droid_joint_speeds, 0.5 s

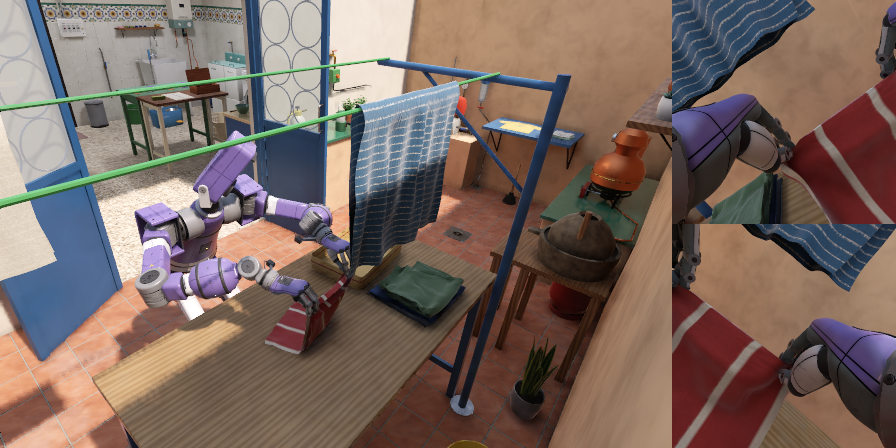R joints 124 35 -77 90 40 -45 50, 734 -53 179, 53 19 -83, 77 29 56, 0, tips 14 51 119, 23 61 126, 4 60 126, -12 52 122. L joints 113 41 -59 103 29 -68 53, 704 146 197, 56 -3 -83, -83 5 -56, 0, tips 16 -47 121, 23 -56 126, 3 -54 124, -12 -48 122. Torso joints 261. Base. Camera 1367 -690 995, -57 66 -50, 74 67 4

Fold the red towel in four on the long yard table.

[-0.04, -0.11, -0.06, -0.28, 0.18, 0.20, -0.24, 1.00, 0.000, 0.000, 0.000, 0.000, 0.000, 0.000, 0.000, 0.000, 0.000, 0.000, 0.000, 0.000, -0.06, -0.06, -0.03, -0.13, -0.05, 0.01, 0.02, 1.00, 0.000, 0.000, 0.000, 0.000, 0.000, 0.000, 0.000, 0.000, 0.000, 0.000, 0.000, 0.000, 0.000, 0.000, 0.000, 0.000]
